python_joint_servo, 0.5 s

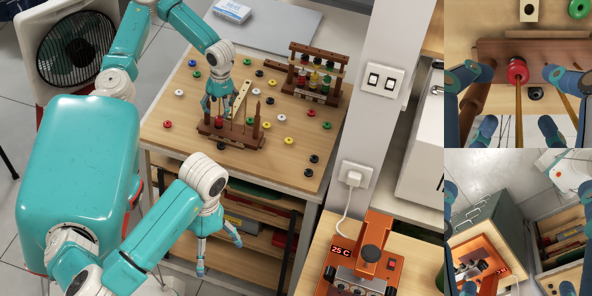R joints 147 78 -95 93 135 -115 -40, 349 -296 1197, 0 0 -100, 0 100 0, 126, tips 0 -73 123, 72 0 123, 0 72 123, -72 0 123. L joints 102 104 -97 129 -77 77 70, 347 399 876, 1 -1 -100, 89 46 0, 61, tips 0 37 123, 37 0 123, 0 -37 124, -37 0 123. Torso joints 313. Base. Camera 402 -1031 2349, -2 65 -76, 100 6 3
right.servo_j([2.562, 1.366, -1.660, 1.617, 2.354, -2.011, -0.697])
right.gripper.move(0.126)
right.move_thumb(0.000, -0.073, 0.123)
right.move_index(0.072, 0.000, 0.123)
right.move_middle(0.000, 0.072, 0.123)
right.move_ring(-0.072, 0.000, 0.123)
left.servo_j([1.776, 1.815, -1.691, 2.246, -1.344, 1.350, 1.215])
left.gripper.move(0.061)
left.move_thumb(0.000, 0.037, 0.123)
left.move_index(0.037, 0.000, 0.123)
left.move_middle(0.000, -0.037, 0.124)
left.move_ring(-0.037, 0.000, 0.123)
torso.move(0.313)
base.move(0.000, 0.000, 0.000)

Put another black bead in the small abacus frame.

left.servo_j([1.829, 1.830, -1.628, 2.219, -1.269, 1.449, 1.198])
left.move_middle(0.000, -0.037, 0.123)
